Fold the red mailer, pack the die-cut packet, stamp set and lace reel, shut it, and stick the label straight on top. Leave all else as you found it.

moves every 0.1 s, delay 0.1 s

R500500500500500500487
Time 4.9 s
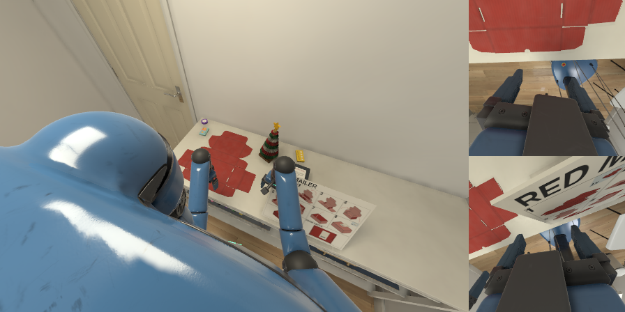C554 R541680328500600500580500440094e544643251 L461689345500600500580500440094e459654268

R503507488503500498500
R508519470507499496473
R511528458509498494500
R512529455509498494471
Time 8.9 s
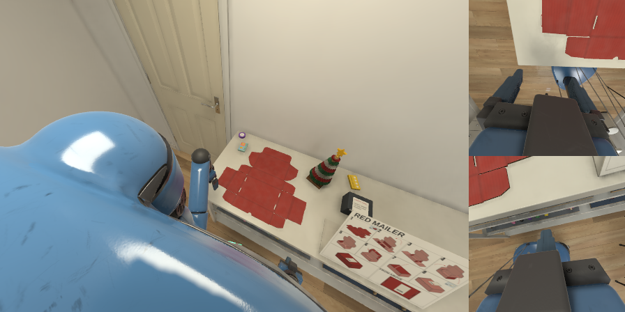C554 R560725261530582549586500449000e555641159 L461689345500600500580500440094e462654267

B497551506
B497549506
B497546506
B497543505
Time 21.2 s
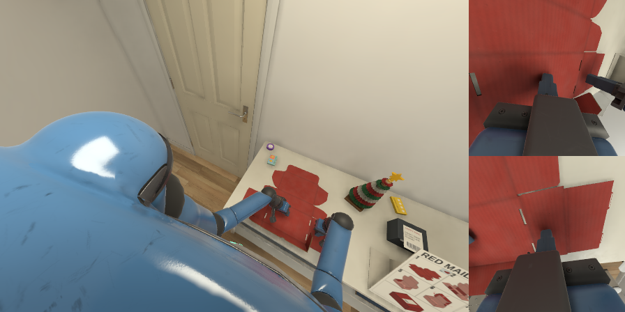C554 R606724290500600500588500452000e558652225 L571726315558580484565443450000e474653283

R544501530
R540502532
R536502531
R524501521
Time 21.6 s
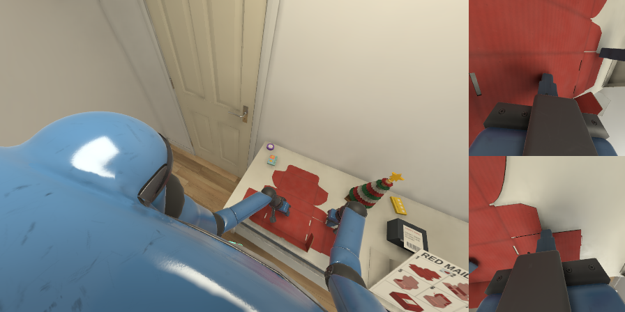C554 R624725303500600500588500452000e574643242 L571726315558580484565443450000e474653283

R509500508
hold
hold
R500501500
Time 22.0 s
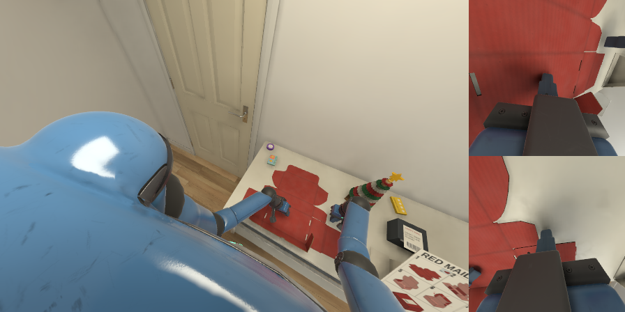C554 R629724306500600500588499452000e581637250 L571726315558580484565442450000e474653283

hold
R500503502
R497510506
R495514508500501501500
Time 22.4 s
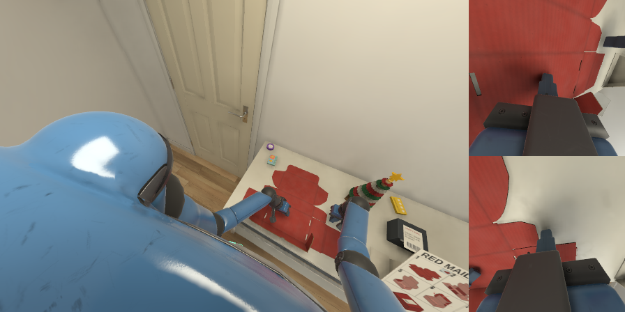C554 R628726307500600500588499452000e581636250 L571726315558580484565443450000e474653283

R495509507
R495504505
R495502504
R496498503
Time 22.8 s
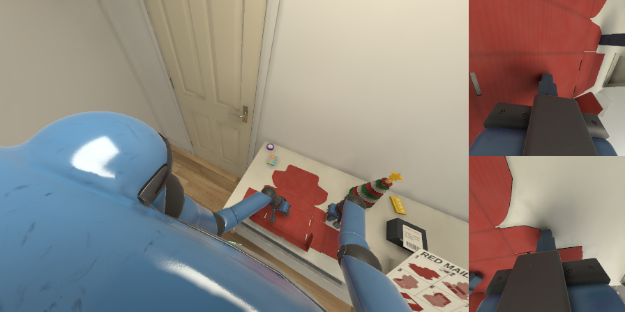C554 R627728310500600500587500451000e583633255 L571726315558580485565443450000e474653283

R497491502
R496484503
R494480504
R491478506
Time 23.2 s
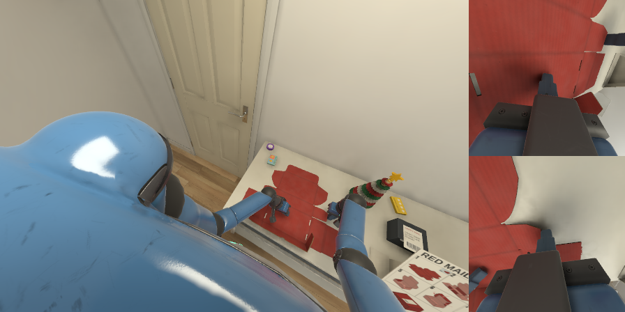C554 R626723310500600500587500451000e580636252 L571726315558580484565443450000e474653283

R486478508
R482480510
R478484512
R475489514
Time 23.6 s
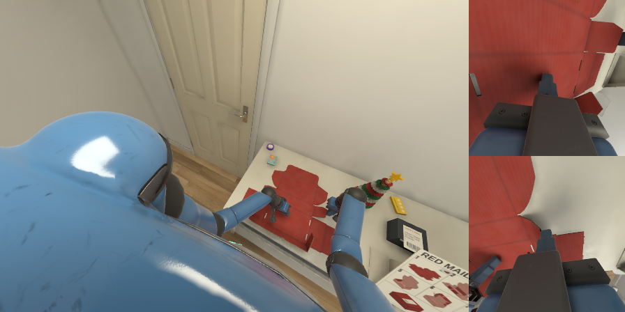C554 R620713313500600500587499451000e575639250 L571726315558580484565443450000e474653283

R473494516
R472500516
R473504516
R474509516
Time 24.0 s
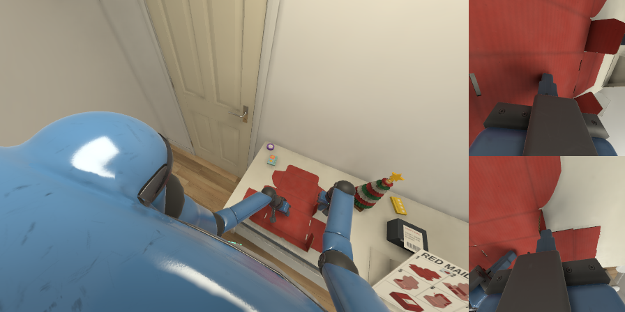C554 R609711319500600500587500451000e570640250 L571726315558580484565442450000e474653283

R476516514
R481522512
R490526507
R497525503
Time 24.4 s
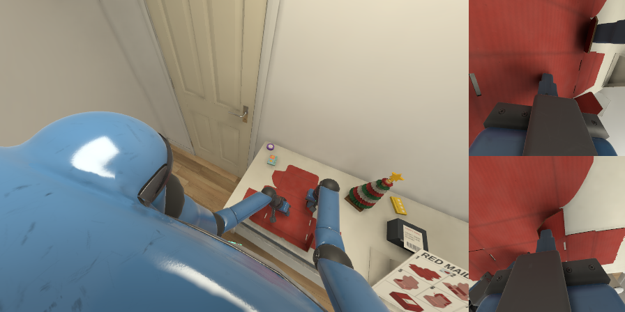C554 R599719325500600500587500451000e567639254 L571726315558580484565442450000e474653283

R499519501
R499512501 L495511496500501503500
hold
R500504500
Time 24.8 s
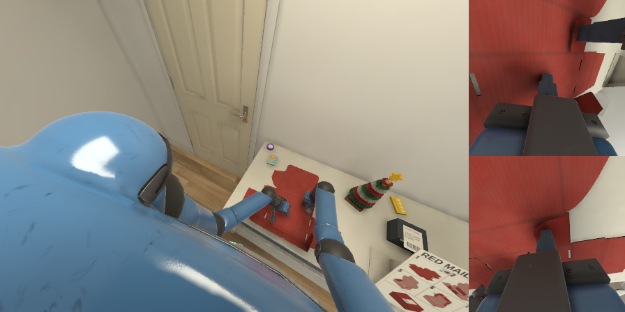C554 R599725325500600500587500451000e568636258 L571726315558580484565443450000e474653283

hold
hold
R508486496
R516469491500499500500 L495509497
R522467484 L497500499500499503500
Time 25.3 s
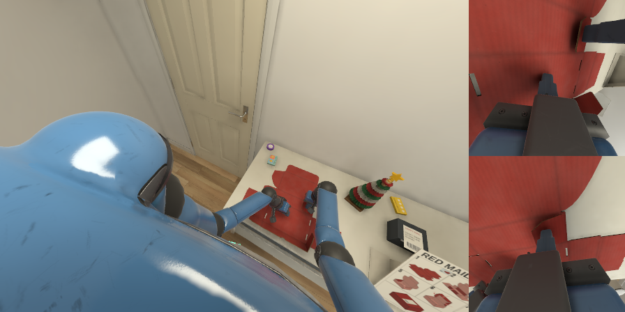C554 R602719323500600500588500452000e568639254 L571726314558580484565443450000e474653282

R520473477 L498488502500497503500
R502479475502500501500 L490473502502497505500
R481484476504500502500 L478464500504498509500
R465495482508499504500 L470469497506498513500
